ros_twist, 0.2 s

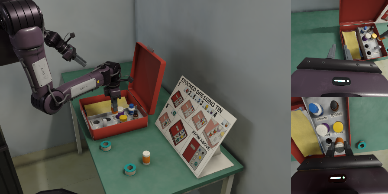R 444 -110 141, 0 0 -100, -34 -94 0, 29. L 464 220 263, 62 -34 -71, -48 -87 0, 24. Base. Camera -151 -1089 868, 54 67 -51, 78 -63 0

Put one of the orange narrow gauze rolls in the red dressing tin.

right_twist: {linear: {x: -0.009, y: 0.144, z: -0.003}, angular: {x: -0.01, y: 0.01, z: 0.14}}
right_gripper: {position: 0.000}
left_twist: {linear: {x: 0.000, y: 0.000, z: 0.000}, angular: {x: 0.00, y: 0.00, z: 0.00}}
left_gripper: {position: 0.024}
cmd_vel: {linear: {x: 0.000, y: 0.000}, angular: {z: 0.00}}
